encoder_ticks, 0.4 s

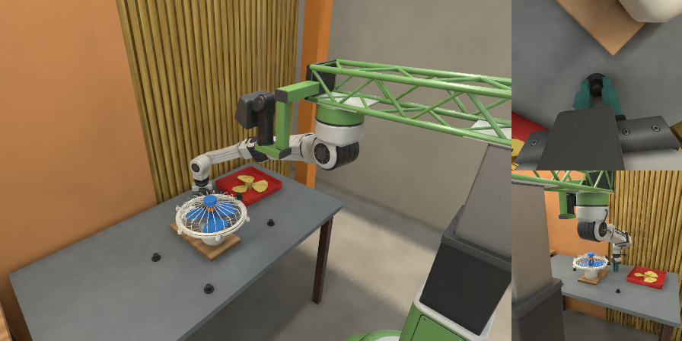R joints 11 73 -112 28 -78 65 54, 961 88 16, 0 0 -100, 59 81 0, 19. Torso joints 449. Base. Camera -92 765 873, 62 -62 -48, -71 -71 -1
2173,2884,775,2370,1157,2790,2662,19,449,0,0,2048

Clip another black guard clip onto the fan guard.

2199,2915,772,2434,1150,2802,2670,0,449,0,0,2048
